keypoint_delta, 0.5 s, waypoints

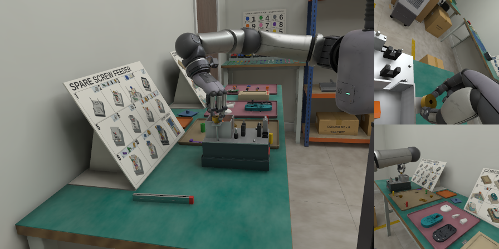R 62 225 766, 0 100 0, 53 0 -85, 9, tips 13 24 104, 13 54 105, 5 36 59, -8 34 53. Base. Camera 369, -2 30 95, 100 6 0

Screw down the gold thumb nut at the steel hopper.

R500500500521499496479500507t501515496i503483494m500500495r500500497 B500500500
